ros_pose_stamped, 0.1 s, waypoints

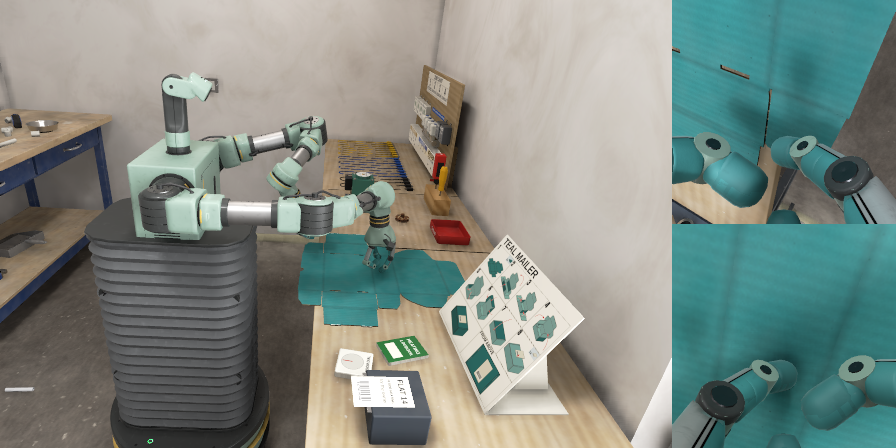R 626 -14 24, 13 -4 -99, -95 28 -13, 10, tips 0 0 147, 17 10 109, -17 9 109. L 403 105 69, 39 22 -89, -67 -60 -44, 9, tips 0 0 147, 16 -9 108, -16 -9 108. Base. Camera 422 -1215 721, 4 91 -42, 100 -2 6
right_pose: {position: {x: 0.6264, y: -0.0142, z: 0.0241}, orientation: {x: -0.598, y: 0.798, z: -0.055, w: 0.039}}
right_gripper: {position: 0.0098}
right_thumb: {thumb_x: 0.0000, thumb_y: 0.0004, thumb_z: 0.1469}
right_index: {index_x: 0.0167, index_y: 0.0096, index_z: 0.1087}
right_middle: {middle_x: -0.0166, middle_y: 0.0094, middle_z: 0.1085}
left_pose: {position: {x: 0.4030, y: 0.1053, z: 0.0690}, orientation: {x: -0.883, y: 0.408, z: -0.134, w: 0.189}}
left_gripper: {position: 0.0092}
left_thumb: {thumb_x: 0.0000, thumb_y: -0.0004, thumb_z: 0.1466}
left_index: {index_x: 0.0162, index_y: -0.0094, index_z: 0.1083}
left_middle: {middle_x: -0.0161, middle_y: -0.0095, middle_z: 0.1082}
base: {forward: 0.0000, left: 0.0000, turn_left: 0.000}

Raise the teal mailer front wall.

right_pose: {position: {x: 0.6284, y: -0.0142, z: -0.0039}, orientation: {x: -0.602, y: 0.795, z: -0.056, w: 0.044}}
right_gripper: {position: 0.0101}
right_thumb: {thumb_x: 0.0000, thumb_y: 0.0012, thumb_z: 0.1462}
right_index: {index_x: 0.0168, index_y: 0.0096, index_z: 0.1088}
right_middle: {middle_x: -0.0163, middle_y: 0.0093, middle_z: 0.1090}
left_pose: {position: {x: 0.3618, y: 0.0360, z: 0.0250}, orientation: {x: -0.784, y: 0.540, z: -0.177, w: 0.248}}
left_thumb: {thumb_x: 0.0000, thumb_y: -0.0002, thumb_z: 0.1467}
left_index: {index_x: 0.0162, index_y: -0.0095, index_z: 0.1082}
left_middle: {middle_x: -0.0162, middle_y: -0.0096, middle_z: 0.1081}
base: {forward: -0.0004, left: 0.0002, turn_left: 0.000}
